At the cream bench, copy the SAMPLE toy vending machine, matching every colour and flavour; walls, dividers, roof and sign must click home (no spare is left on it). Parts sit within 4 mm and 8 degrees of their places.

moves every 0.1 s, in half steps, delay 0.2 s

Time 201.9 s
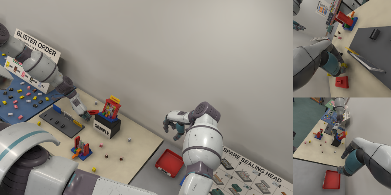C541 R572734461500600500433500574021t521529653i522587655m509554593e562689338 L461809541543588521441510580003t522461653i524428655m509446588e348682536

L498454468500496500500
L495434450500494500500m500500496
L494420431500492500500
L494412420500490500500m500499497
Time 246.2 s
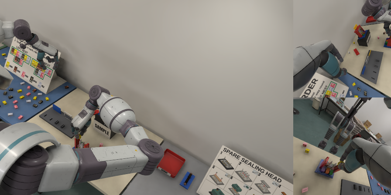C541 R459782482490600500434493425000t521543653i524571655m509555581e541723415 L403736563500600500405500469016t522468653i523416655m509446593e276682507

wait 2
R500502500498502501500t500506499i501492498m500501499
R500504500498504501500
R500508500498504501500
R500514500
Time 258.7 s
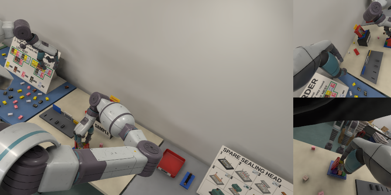C541 R466793477503600490430495428009t521537653i524577655m509554583e540725414 L403736563500600500405500469016t522468653i523416655m509446593e276682507

Rt500497500m499502505
hold
Ri500501500m500500503
Rm500500502
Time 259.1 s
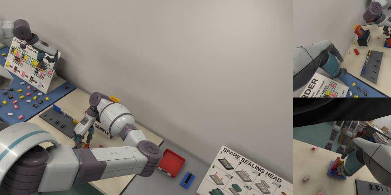C541 R466793477503599490430495428020t521530653i523585655m508555590e540725414 L403736563500600500405500469016t522468653i523416655m509446593e276682507

hold
Rm500500502
R500492500
R500480500
R503464501e510478500
R506446498501502502500e515470497
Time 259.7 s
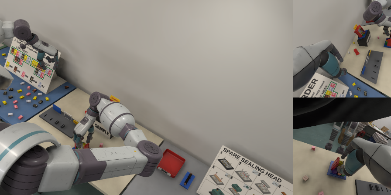C541 R466791477503600491430495428020t521530653i523586655m509555593e541724414 L403736563500600500405500469016t522468653i523416655m509446593e276682507

R522440497502506503500
R547452495503514505500
R574484491506520508500
R594522489508524512500
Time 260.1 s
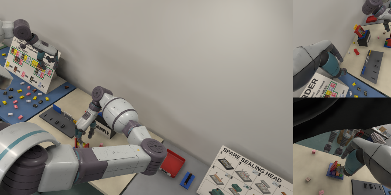C541 R471780477501600492427495432020t521530653i523586655m509555593e546718410 L403736563500600500405500469016t522468653i523416655m509446593e276682507

R598556487510526510500e529510410
R590580490510526508500e519516422
R572584492509520506500e510520440
R553580493506514505500
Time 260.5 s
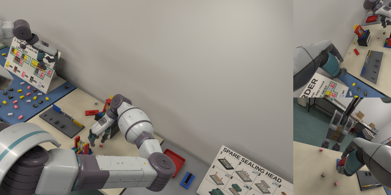C541 R490789475493600499416493446020t521530653i523586655m509555593e552720392 L404736562500600500405500469016t522468653i523416655m509446593e276682507

R535558498506510501500
R519536499
R506520498502502499500
hold
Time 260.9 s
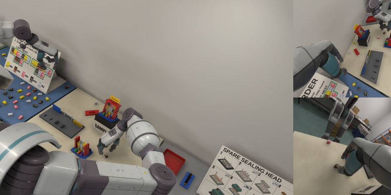C541 R498802475490599503412493452020t521530653i523586655m509555593e552724386 L403736563500600500405500469016t522468653i523416655m509446593e276682507

hold
hold
hold
hold
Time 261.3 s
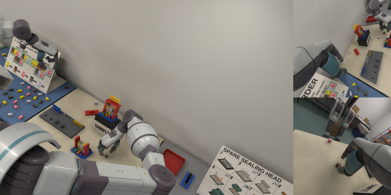C541 R498803475490599503412493453020t521530653i523586655m509555593e551725386 L403736563500600500405500469016t522468653i523416655m509446593e276682507

R500504500500502500500t500503500i500496500
R501508502500506500500t500504500i500495500
R501516502500508500500t500504500i500494500
R501522502500506500500t500504500i501494500
R500524500t500503500i501494500
R499520498t500503500i501494500
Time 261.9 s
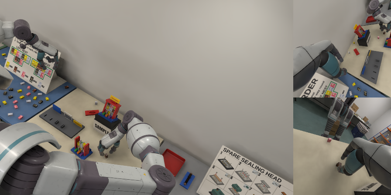C541 R498805475491600503410493456013t522534653i523581655m509555593e551726385 L403736563500600500405500469016t522468653i523416655m509446593e276682507

R499512498t500503500i501494500
Rt499504500i500495500
Rt499504500i500494500
Rt500504500i501494500
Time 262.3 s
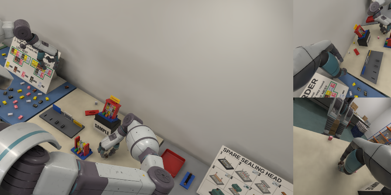C541 R498809475491600503410493457006t522538653i524573655m509555593e550728385 L403736563500600500405500469016t522468653i523416655m509446593e276682507

Rt500504500i501494500
Rt501502499i501497498m500500499
R501502502t501506498i501494497m500499496
hold
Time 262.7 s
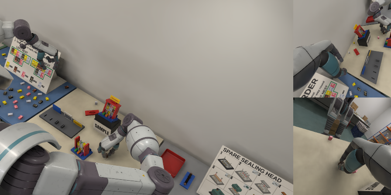C541 R498809475491600503410493457001t521540654i525569656m509555593e550727385 L403736563500600500405500469016t522468653i523416655m509446593e276682507

Rt501508498i501493498m500500496
Rm500500496
Rt501506499m500500496
hold
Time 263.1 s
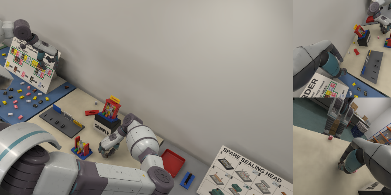C541 R499809475491599503410493457000t521541653i525569655m509554588e550728385 L403736563500600500405500469016t522468653i523416655m509446593e276682507

Rm500500496
hold
hold
R493486500m500501498
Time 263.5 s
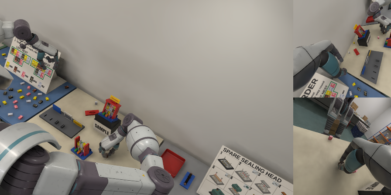C541 R498809475491600503410493457000t521541653i525569655m509554584e550728385 L403736563500600500405500469016t522468653i523416655m509446593e276682507

R483468504500496500500e504484507
R470440506500492500500e506476515
R458418509500488500500e506472523
R448400509500484500500e506470530
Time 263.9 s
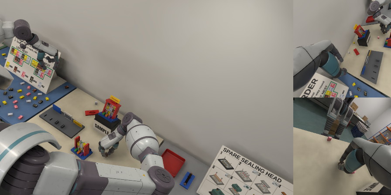C541 R496804475491600504411493455001t521541653i525569655m509555581e551725387 L403736563500600500405500469016t522468653i523416655m509446593e276682507

R443392512498484501500e503468539
R437398514498482501500e496472548
R432416514498480501500e490480557
R421454515498476501500e478496568
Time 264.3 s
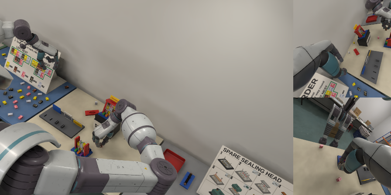C541 R485783477491600503416494446001t521541653i525569655m509555581e552718394 L403736563500600500405500469016t522468653i523416655m509446593e276682507

R413492518498474501500e467510576
R415524517498474501500
R428540515500478500500
R451538509500486500500
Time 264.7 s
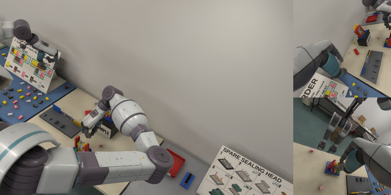C541 R469776480490600501427493432001t521541653i525569655m509555581e545719409 L403736563500600500405500469016t522468653i523416655m509446593e276682507

R475524505500492500500
R491514501
hold
hold
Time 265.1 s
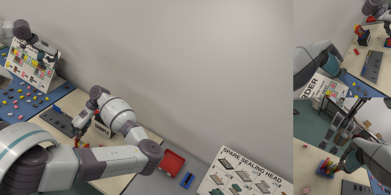C541 R459783482490600499434493425001t521541653i525569655m509555581e541723415 L403736563500600500405500469016t522468653i523416655m509446593e276682507

R500500500
hold
hold
hold
R502500499502504499500
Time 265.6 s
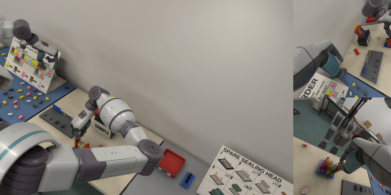C541 R459783482490599499434493425001t521541653i525569655m509555581e541724415 L403736563500600500405500469016t522468653i523416655m509446593e276682507

R500500500502506499500
R500502500503508498500
R500506500504508499500
R500512500
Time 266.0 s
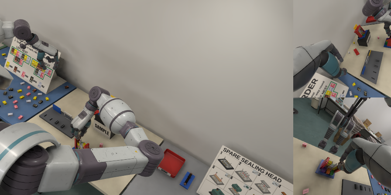C541 R459783482491600501431495428001t521541653i525569655m509555581e541724413 L403736563500600500405500469016t522468653i523416655m509446593e276682507

R500516500
R500524500
R500530500
R500530500e497506499
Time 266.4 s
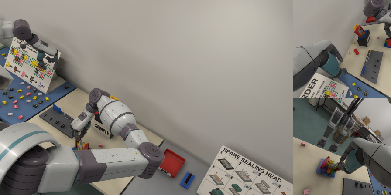C541 R459787482491600502430495429001t521541653i525569655m509555581e541725412 L403736563500600500405500469016t522468653i523416655m509446593e276682507

R500524500
R500516500
R499512498
R500504500
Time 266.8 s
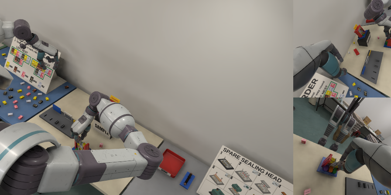C541 R459792482491600502430495429001t521541653i525569655m509555581e540727412 L403736563500600500405500469016t522468653i523416655m509446593e276682507

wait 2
Rt500503499i500497499
Rt501500500i500499500
Rt500499500i500501500
hold
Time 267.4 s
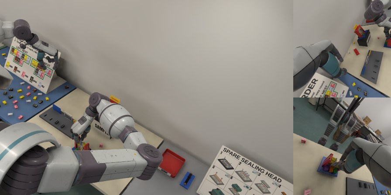C541 R459793482491600503430495429001t521540653i525569655m509555581e540727412 L403736563500600500405500469016t522468653i523416655m509446593e276682507

Rt500499500i500501500
Rt500499500i500501500
Rt500495500i499506500m500500501
Rt500492500i498511500m500501504
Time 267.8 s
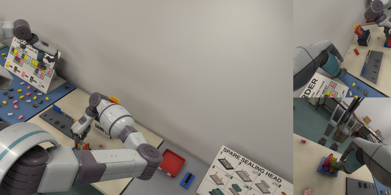C541 R459793482491600503430495429003t521539653i525570655m509555581e540727412 L403736563500600500405500469016t522468653i523416655m509446593e276682507

Rt500490500i498513500m500501505
Ri499510500m500499508
Rt500497500
Rt500501500m500500503
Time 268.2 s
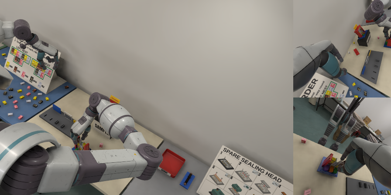C541 R459793482491600503430495429018t521530653i523582655m509556585e540727412 L403736563500600500405500469016t522468653i523416655m509446593e276682507

Rm500500503
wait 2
Rm500500501
R500492500
R500480500
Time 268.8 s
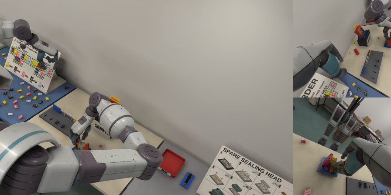C541 R459792482491600503430495429019t521530653i523586655m509555592e540727412 L403736563500600500405500469016t522468653i523416655m509446593e276682507

R502462499
R503444493499500498500
R513440479499496498500
R528448459499492498500e528468474
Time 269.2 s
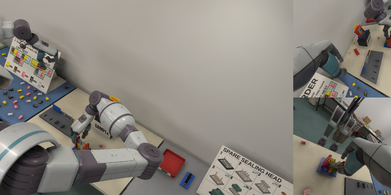C541 R460787482491600503430496429019t521530653i523586655m509555593e542724412 L403736563500600500405500469016t522468653i523416655m509446593e276682507

R543472435496488498500e535472455
R555498414493484497500e535482438
R562526402493480497500e532494425
R563546404495480496500e526500424
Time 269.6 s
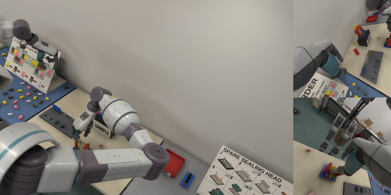C541 R466778472493600501434496425019t521530653i523586655m509555593e549719403 L403736563500600500405500469016t522468653i523416655m509446593e276682507

R559564409494482495500e519506429
R552578416492484496500e512512436
R545578428495486496500e507514447
R537570444496488498500e504514459
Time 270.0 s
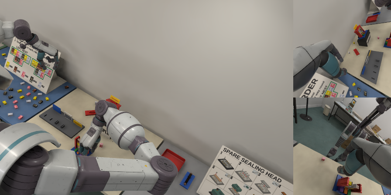C541 R479788452495600497445495417019t521530653i523586655m509555593e553720387 L403736562500600500405500469016t522468653i523416655m509446593e276682507

R525552462498492497500
R514532481498496497500
R504518492499498498500
hold
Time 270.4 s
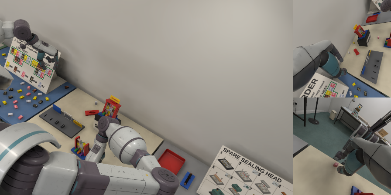C541 R486802441497600495451494413019t521530653i523586655m509555593e554722380 L403736563500600500405500469016t522468653i523416655m509446593e276682507

hold
R500500500
hold
hold
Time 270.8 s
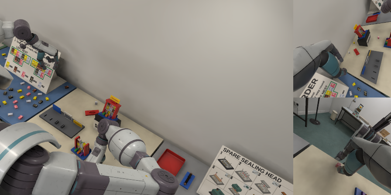C541 R486803441498600494452494413019t521530653i523586655m509555593e554722380 L403736563500600500405500469016t522468653i523416655m509446593e276682507

hold
R498502501500502500500t500504500i500494500
R499508503500504500500t500505500i500493500
R499516503500504500500t500505500i500493500
R499522503500504500500t500505500i501492500
R500522500t500504500i501493500
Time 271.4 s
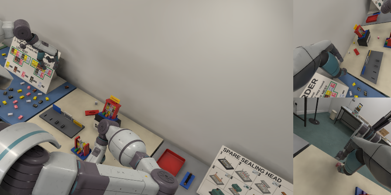C541 R486805441498600494450494414012t521535653i523579655m509555593e553723380 L403736563500600500405500469016t522468653i523416655m509446593e276682507

R500520500t500504500i501492500
R500512500t500505500i501493500
Rt500505500i501493500
R500500500t500505500
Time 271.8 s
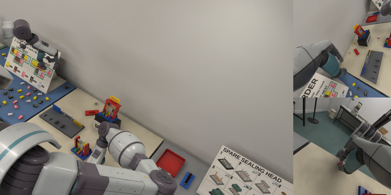C541 R486809441497600494449494414003t521540653i524571656m509555593e553725380 L403736563500600500405500469016t522468653i523416655m509446593e276682507

Rt500503499i501494498
Rt500506498i501491497m500500496
Ri501492497
Rt501507498m500500496
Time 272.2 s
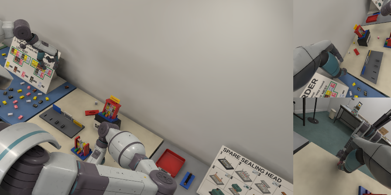C541 R486809441498600494449494414001t521540654i524568656m509555592e553725380 L403736563500600500405500469016t522468653i523416655m509446593e276682507

Rt501506498m500500496
R498498501
R496486508500502500500m500500496
R491468516
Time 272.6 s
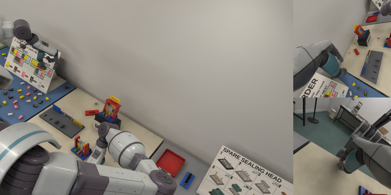C541 R486809441498600494449494414001t521540653i525568655m509555586e553725380 L403736563500600500405500469016t522468653i523416655m509446593e276682507

R484442530500504500500i501494498m500500496
R475418541500506500500e503474537
R470398552500508500500e503466547
R466390557500508500500e500466553
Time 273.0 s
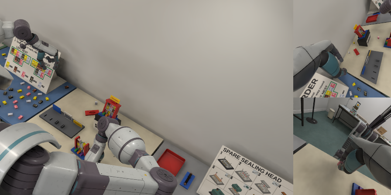C541 R483797447498600495446494416001t521540653i525568655m509555582e553722385 L403736563500600500405500469016t522468653i523416655m509446593e276682507

R464400561498508501500e494472559
R462416565498510501500e487480567
R455452576498512501500e477494573
R451490584501512502500e466508578
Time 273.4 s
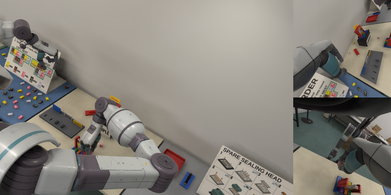C541 R475776459497600495441494419001t521540653i525568655m509555581e552716397 L403736563500600500405500469016t522468653i523416655m509446593e276682507

R452526583500512500500
R460540573500510500500
R472540551501508502500
R485530527503504501500
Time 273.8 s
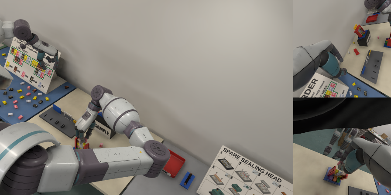C541 R466778476497600494435493424001t521540653i525568655m509555581e544719413 L403737563500600500405500469016t522468653i523416655m509446593e276682507

R494518509
R498508501
hold
hold
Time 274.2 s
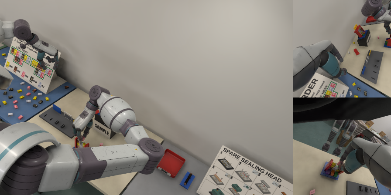C541 R463783480497600495434494425001t521540653i525568655m509555581e541722415 L403736563500600500405500469016t522468653i523416655m509446593e276682507

hold
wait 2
R498502501500502500500
R497504499500504500500
R496506501500506500500
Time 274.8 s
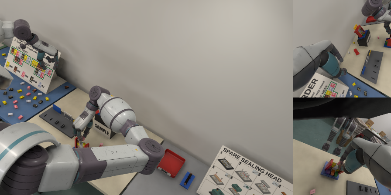C541 R463783480497600495433494426001t521540653i525568655m509555581e541722415 L403736563500600500405500469016t522468653i523416655m509446593e276682507

R496508501500506500500
R497512499500504500500
R499516498
R499524498500502500500
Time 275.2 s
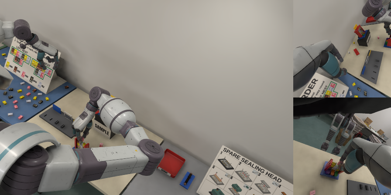C541 R463785480497600495430494428001t521540653i525568655m509555581e541723414 L403736563500600500405500469016t522468653i523416655m509446593e276682507

R500530500e497506499
R500530500
R501522502
R500516500
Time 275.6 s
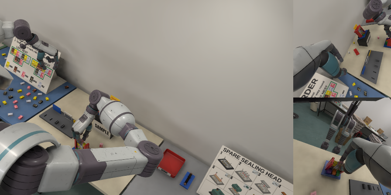C541 R462790480496600495430494429001t521540653i525568655m509555581e541725414 L403736563500600500405500469016t522468653i523416655m509446593e276682507

R500510500
hold
Rt502506498m500501499
hold
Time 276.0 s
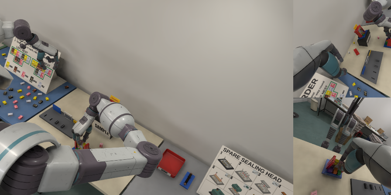C541 R462793480496600495430494429001t521540653i525568655m509555581e540726414 L403736563500600500405500469016t522468653i523416655m509446593e276682507

hold
Rt501505499i501496499 Lt500498500i500503500
Rt500502500i500499500 Lt500497500i500505499
Rt499500500i500501500 Lt500494499i500508498m500500497
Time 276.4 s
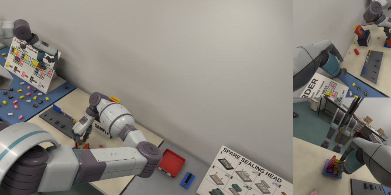C541 R462793480496600495430494429001t522540653i525568655m509556581e540726414 L403736563500600500405500469016t522467653i523417655m509446593e276682507

Rt500499500 Lt500499500i500500499m500500501
Rt500499500 Li500498500m500500501
Rt500499500i500501500
Rt500497500i499503500
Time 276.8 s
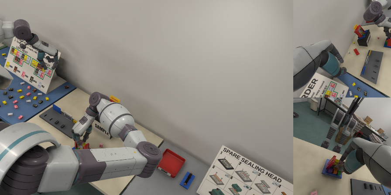C541 R462793480496600495430494429003t522539653i524570656m509556581e540726414 L403736563500600500405500469011t522464653i523421654m509446593e276682507

Rt500492500i499509499m500499504
Rt500490500i498514499m500500503
Rt500493500i499511499m500498506
Rt500498500i499506500m500499505
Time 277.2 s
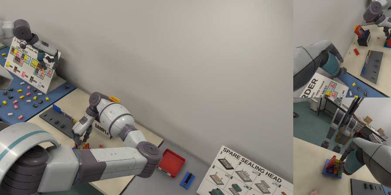C541 R462793480496600495430494429014t522532653i523578655m509555583e540726414 L403736563500600500405500469012t522465653i523420654m509446593e276682507

Rt500501500m500500504
Rt500502500m500500503
Rt500502500m500500503
Rt500502500m500500503 L500502500500502500500
Rm500500503 L502508499500510500500
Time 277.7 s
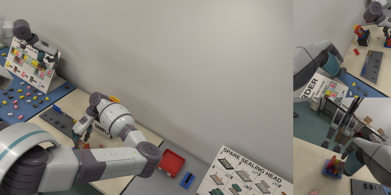C541 R462793480496600495430494429017t522531653i523584655m509554589e540726414 L403736563500600500405500469012t522465653i523420654m509446593e276682507

L504518495499522498500
L504534492499538498500
R500498500 L506550491499554498500
R500488500 L511560488498568497500
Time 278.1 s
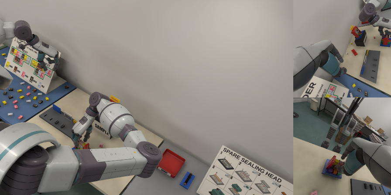C541 R462793480496600495430494429016t522532653i523584655m509554592e540726414 L404740562501600500401501485012t522465653i523420654m509446593e278683508

R503474501 L513566487497576495500
R514454500500506500500 L513568487497580495500
R528436498500516500500 L514570485496580498500
R554426495502530499500e543460449 L514570485497580499500e586538545
